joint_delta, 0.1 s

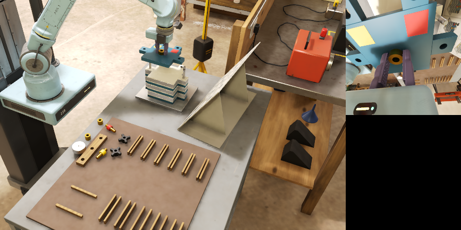R joints -34 28 -13 89 -15 75 90, 536 226 242, 1 0 -100, 100 -1 1, 26. Torso joints 541. Base. Camera 1027 -869 962, -28 69 -66, 91 40 4

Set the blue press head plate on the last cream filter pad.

R502499501497499506495474 B500500500
